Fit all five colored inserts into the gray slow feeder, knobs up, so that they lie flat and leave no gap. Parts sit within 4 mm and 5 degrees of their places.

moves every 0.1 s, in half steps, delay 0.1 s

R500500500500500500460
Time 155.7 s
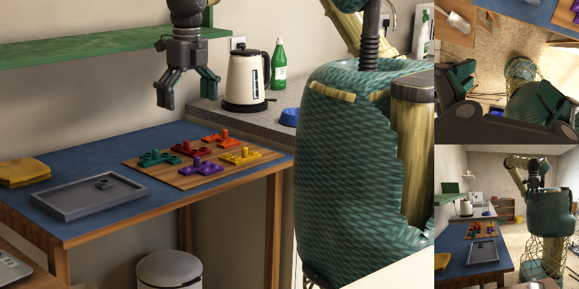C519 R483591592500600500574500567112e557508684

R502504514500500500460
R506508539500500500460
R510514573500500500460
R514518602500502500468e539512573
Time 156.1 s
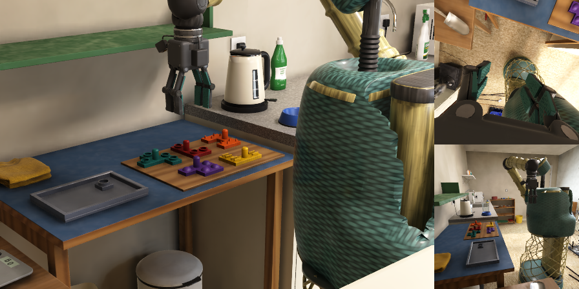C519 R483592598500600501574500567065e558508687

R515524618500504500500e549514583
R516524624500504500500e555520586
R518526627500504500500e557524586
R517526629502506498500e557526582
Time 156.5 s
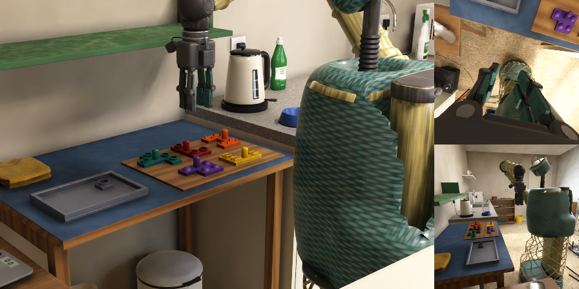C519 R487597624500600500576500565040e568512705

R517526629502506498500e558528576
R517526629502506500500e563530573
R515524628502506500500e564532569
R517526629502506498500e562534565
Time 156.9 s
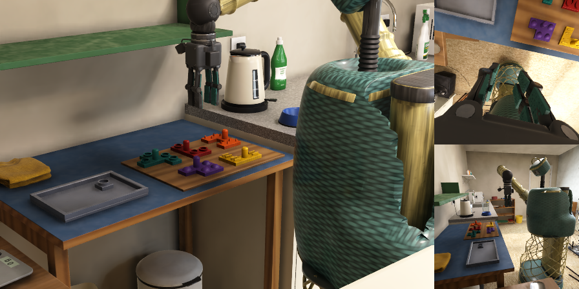C519 R490603651500600500578500562040e581518723

R515526630500506498500e563536563
R515526628502506500500e563538559
R517524629502506500500e562540555
R517524630502506500500e561542549
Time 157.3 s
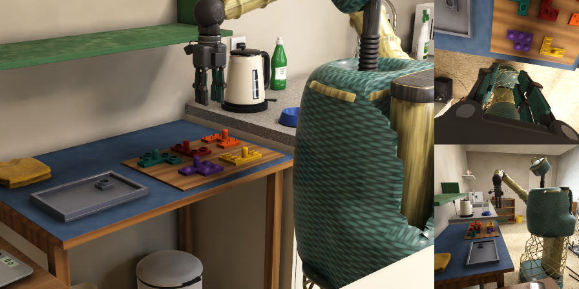C519 R494609679500600500581500559040e594527737

R515526630502506500500e558540544
R515526630502508500500
R515524628
R515526628502506498500
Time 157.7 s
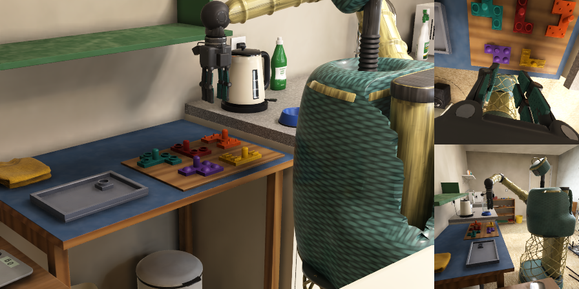C519 R497615707500600499584500554040e608536747

R515524630502506500500
R515524628502506500500
R515528630502506500500
R513532628502506500500
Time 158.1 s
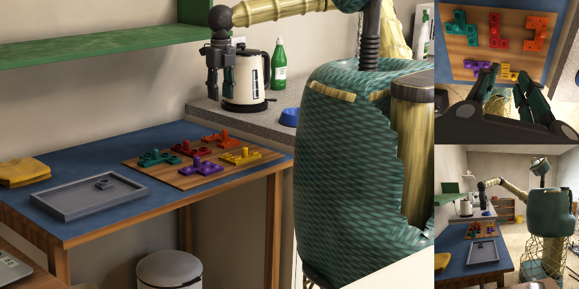C519 R501620735500600499586500551040e618546755

R512542624502506500500
R513552618504506501500
R511570603502506498500
R508584586
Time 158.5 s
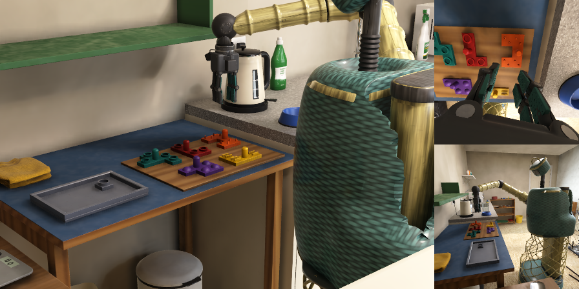C519 R504631761500600500588500547040e623555760

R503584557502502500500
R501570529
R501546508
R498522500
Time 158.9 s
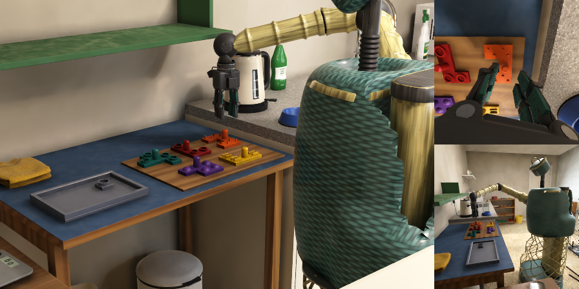C519 R506647772501600499589500546040e623564764

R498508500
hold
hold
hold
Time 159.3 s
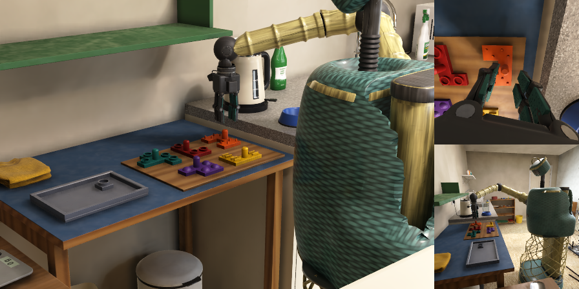C519 R505649772500600500589500546040e623565764

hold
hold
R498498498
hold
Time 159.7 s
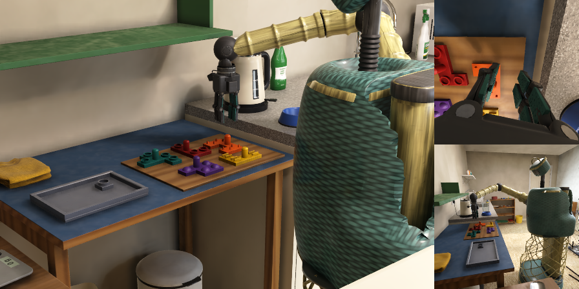C519 R505649772500600500589500546040e623565764

hold
R499500496
R501502482
R502506466
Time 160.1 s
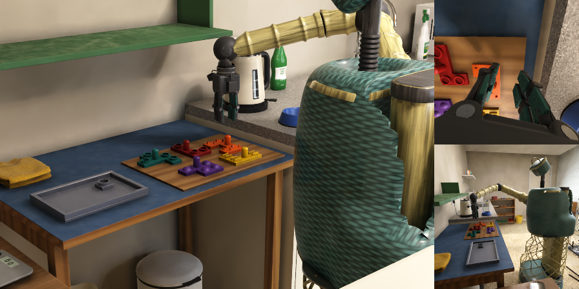C519 R505649771500600500589500546040e622565764

R504508448
R506510436
R505510442
R504508454
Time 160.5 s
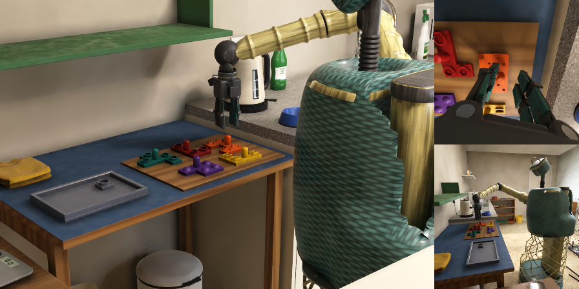C519 R506651760500600500589500546040e623564764

R502508476
R499508492
hold
hold
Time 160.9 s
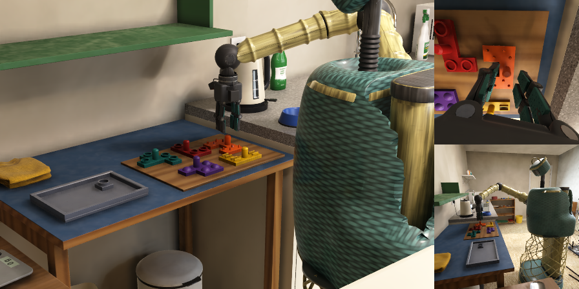C519 R507653755500600500589500546040e622563763

hold
R500520500
R500540500
R500548500
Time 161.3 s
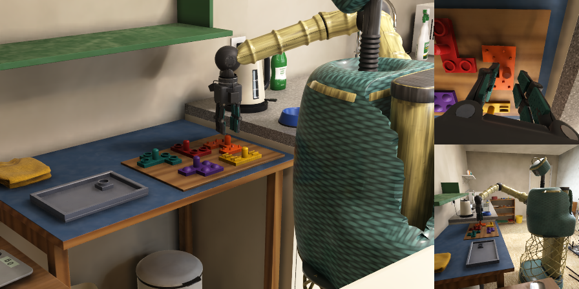C519 R507656755500600500589500546040e622564764

R502538500
R500520498
hold
hold
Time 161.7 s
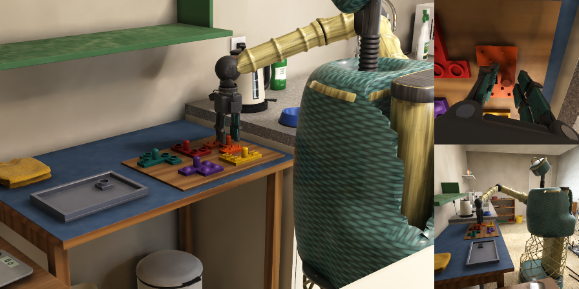C519 R507663756500600500589500546040e621567765

R500500500500500500460
hold
hold
hold
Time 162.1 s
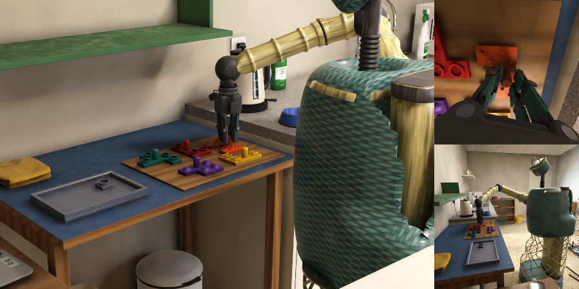C519 R507663756500600500589500546017e621567765

hold
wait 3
R500474498
R498448498
R495430493
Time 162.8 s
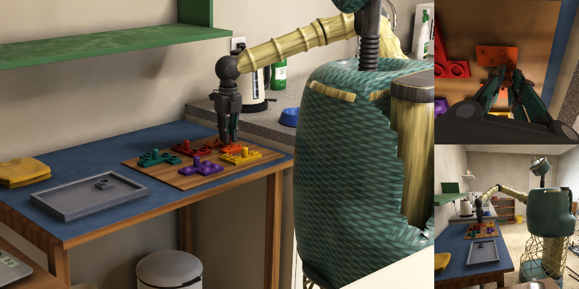C519 R507661756500600500589500546017e621567765

R488430484500502500500
R468442458500508500500
R447460428500514500500
R432480408500524498500
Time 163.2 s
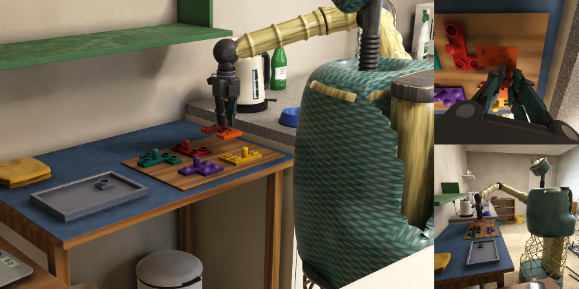C519 R504647751500600500590500543017e620560762

R424492396500534500500
R422498394500538500500
R422498394500540502500
R422498394500542502500e400462453
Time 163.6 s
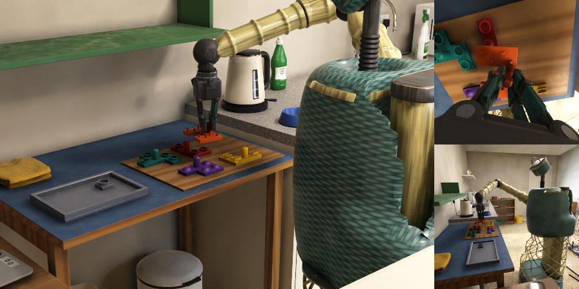C519 R488645730501600501598499522017e600552756

R424500394500542502500e397464447
R424500394500542502500e398470443
R422500394500542502500e401474437
R420500394500542502500e400478431
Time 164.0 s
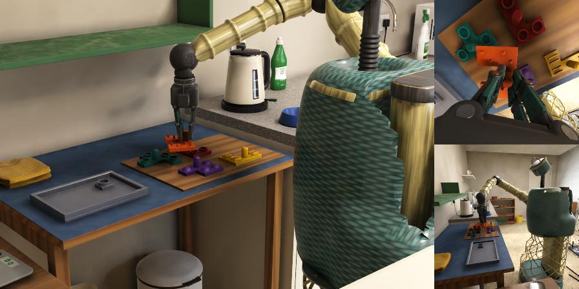C519 R472645707501600501600500491017e578545745

R420498394500542502500e403480427
R422498394500542502500e407482422
R424498394498542502500e410486416
R422500394498542502500
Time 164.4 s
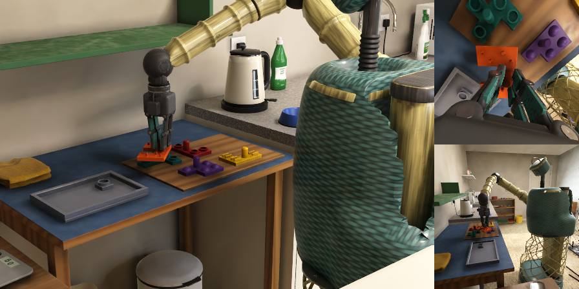C519 R455645684501600501592500460017e556540729

R421498392500542502500
R422500394500542502500
R422498396500542502500e423500400
R422498394500540502500e424506396
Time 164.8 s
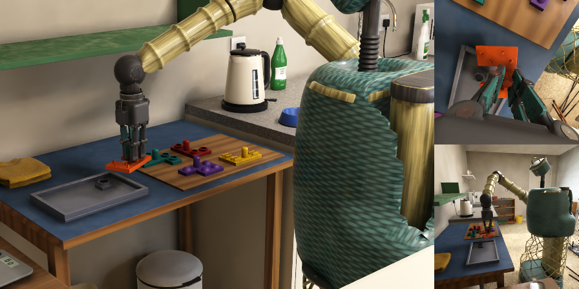C519 R439645661501600500575500434017e537539709

R422500394502538502500e426532421
R423504398500532502500e429556442
R430510407500524502500e433566450
R447516428500514502500e448554459
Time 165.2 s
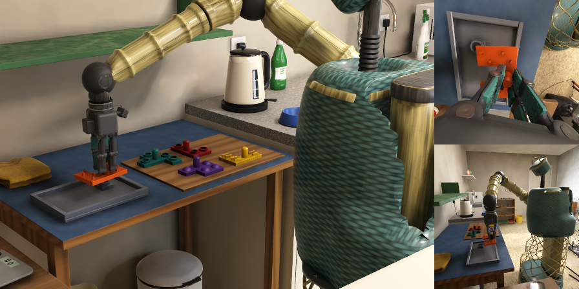C519 R422646638501600501554500416017e521546691

R463520451e463546476
R481518479e480536499
R495512495e492526513
R499504504
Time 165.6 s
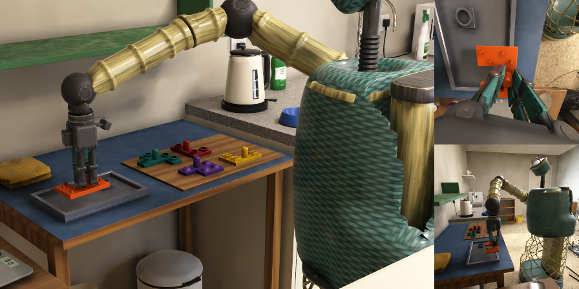C519 R414650627501600501548500413017e512556685

hold
hold
hold
hold
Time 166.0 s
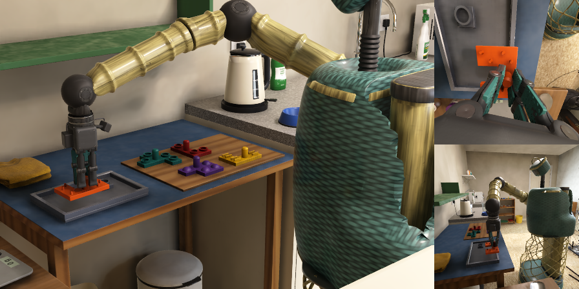C519 R414650627500600500549500413017e512558687

hold
R502500500
hold
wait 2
R486498510500502500500
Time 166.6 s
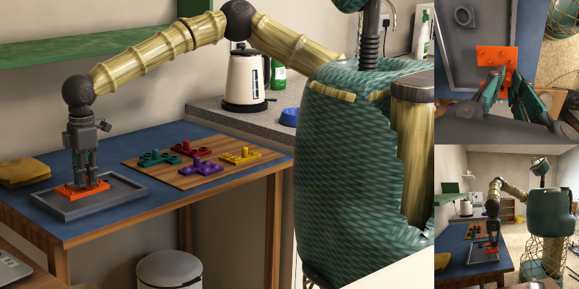C519 R414650627500600500549500413017e512558687

R473502516
R478520513500502500500
R491536503e488534510
R500538498e491542521
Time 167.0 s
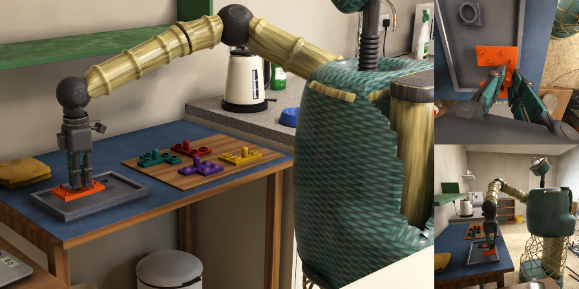C519 R410653630501600500547500412017e510561686

R502534500e493534517
R502528500
R500522498
R500520498
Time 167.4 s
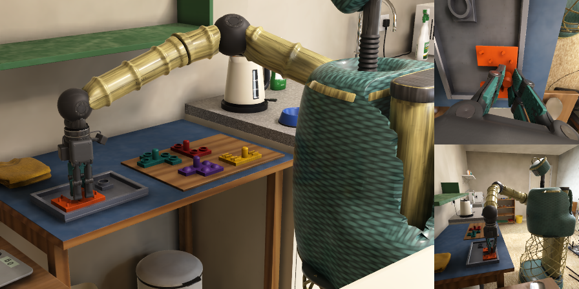C519 R410660629500600500547500412017e509568689

R500518500
R502510502
hold
hold
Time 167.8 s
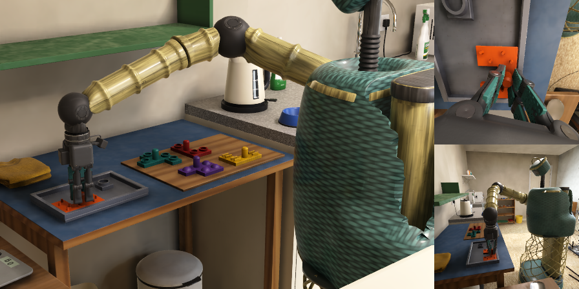C519 R410662629500600500547500412017e508569689

R502508500500500500523
hold
hold
R500500502
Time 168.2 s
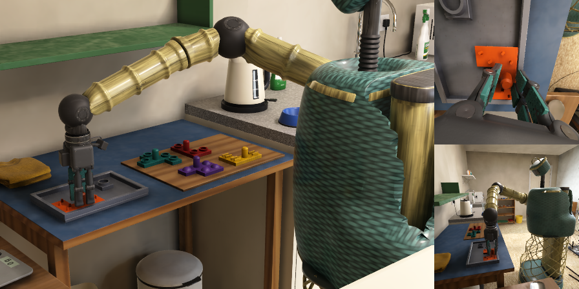C519 R410664629500600500547500412039e508570690

hold
hold
R500486500
R500460500
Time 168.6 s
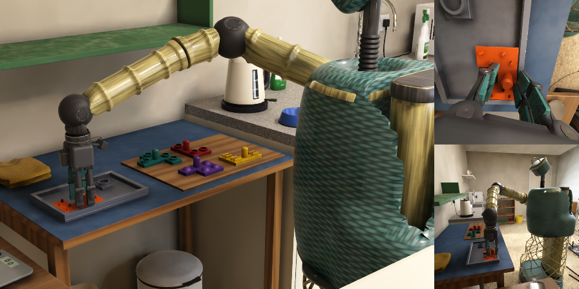C519 R410663630500600500547500412040e508570690

R507444505
R521446518500502500500
R546460540500510500500
R576474567500520500500e562444569
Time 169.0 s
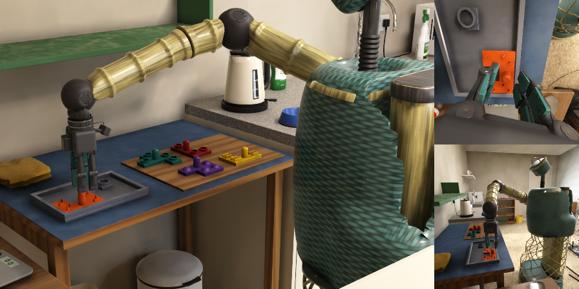C519 R413653632500600501546501411040e511564692

R598488583500532498500e576438577
R605494588498544498500e584440579
R607498591498550498500e589442573
R606500592500550498500
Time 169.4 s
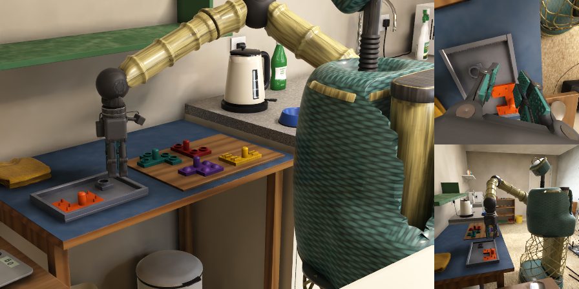C519 R433650650499600500521500402040e527551707

R608500593500552498500
R607498591498552498500
R608500593498552498500
R608500593500552498500e605450542
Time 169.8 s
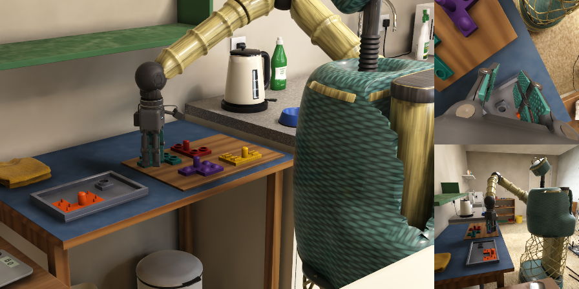C519 R456650669500600500484500401040e547540721

R609500591500552498500
R607498591500552498500
R608500593500552498500
R606500592500550498500
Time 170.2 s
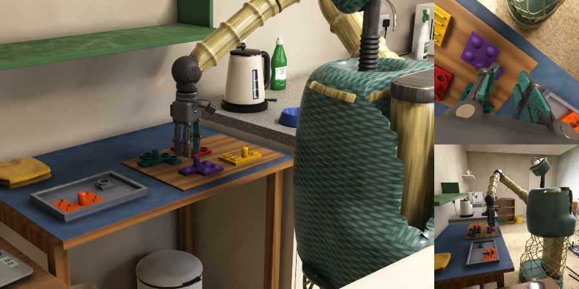C519 R479650689499600500448500415040e571531730

R607500591500550498500
R606500592500552498500
R605500590500548498500e608478510
R603502588502538498500e606486509
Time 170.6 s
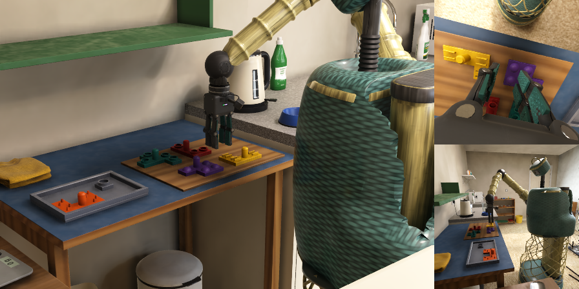C519 R502650709499600500420499440040e595526736

R589506575502526498500e591498513
R566512557500514498500e565506513
R539516537500506498500e535506508
R516512515e508504503
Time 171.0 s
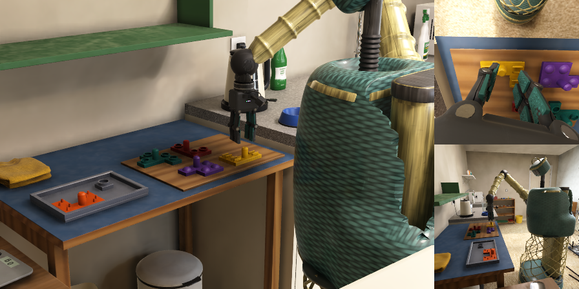C519 R519652724499600499411499454040e616525739

R504506503e496500499
Re492500499
hold
hold
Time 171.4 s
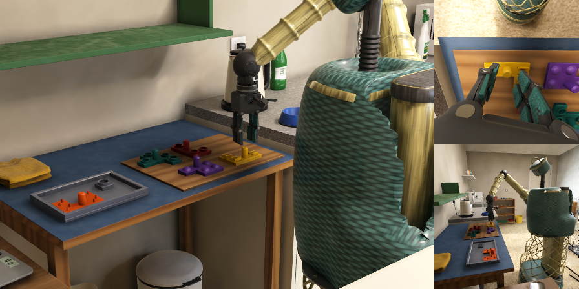C519 R520653725500600500411500454040e617525739

R498520498
R498540498
R500546500
R500538500
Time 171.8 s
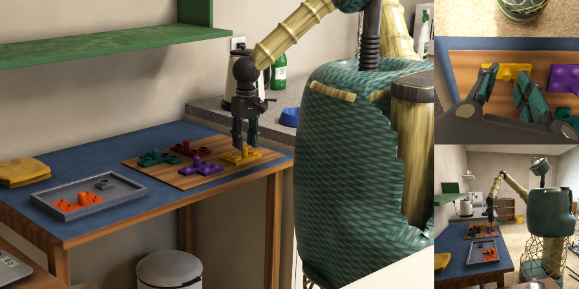C519 R520659725500600500411500454040e614527740

R500520498
hold
hold
R500500500500500500460
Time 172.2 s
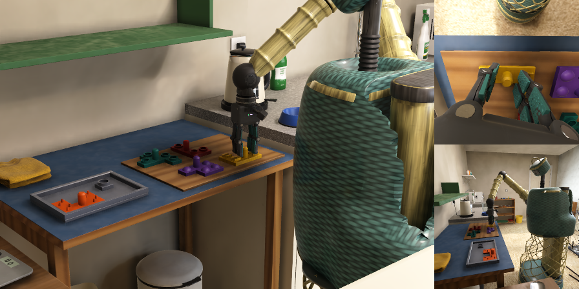C519 R520663725500600500411500454040e611528741

hold
hold
hold
hold
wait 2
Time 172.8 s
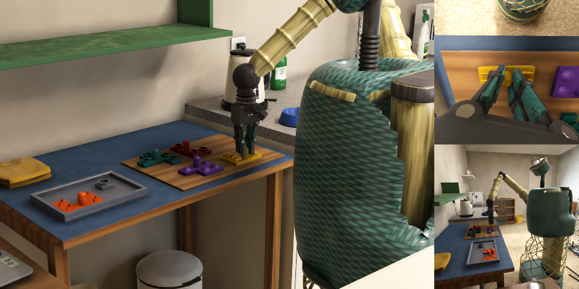C519 R520663725500600500411500454017e611528742

hold
R498498498
hold
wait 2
R500474498
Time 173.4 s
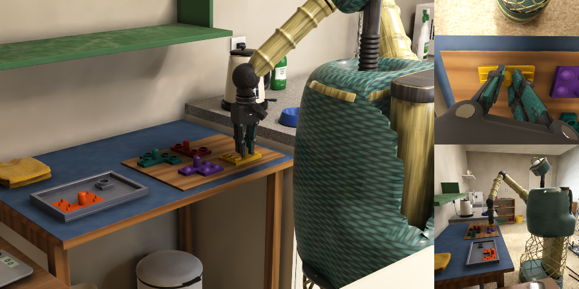C519 R520663724500600500411500454017e611528741

R498446498
R495430495500498500500
R481430491500494500500
R449444475500480498500
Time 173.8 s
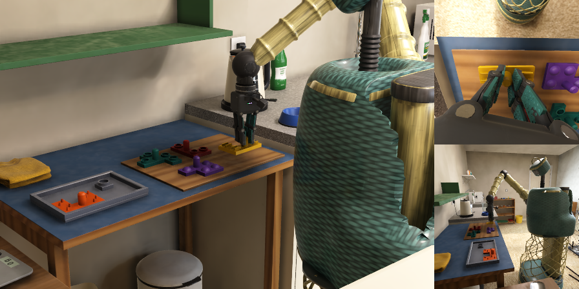C519 R519651724500600500412500453017e616525739

R418462456500462498500
R396482444500438500500
R390496441500420502500
R390502441500410502500
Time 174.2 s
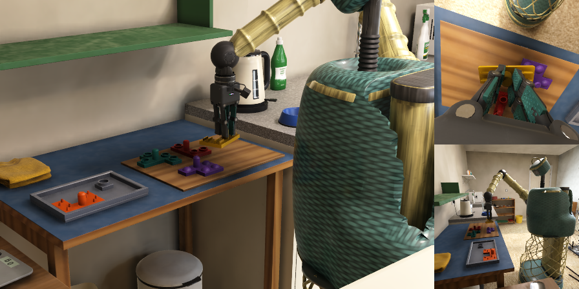C519 R501644714501600501433501426017e605525738

R390502441498408502500
R390500441498410502500
R390502441500410502500
R390502441500410502500
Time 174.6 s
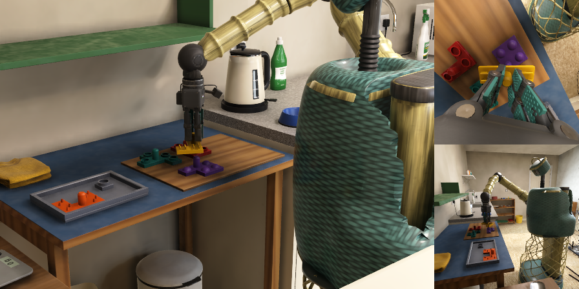C519 R478644702501600500495500400017e583536740

R390502441500410502500
R390502441500408502500
R390502439500410502500
R390500441500410502500
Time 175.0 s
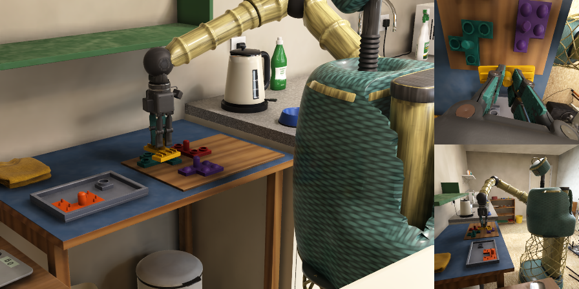C519 R454645689501600500559500419017e560548738

R392502442500410502500
R390502441500410502500e403554448
R392502444502410502500
R392500442502410502500
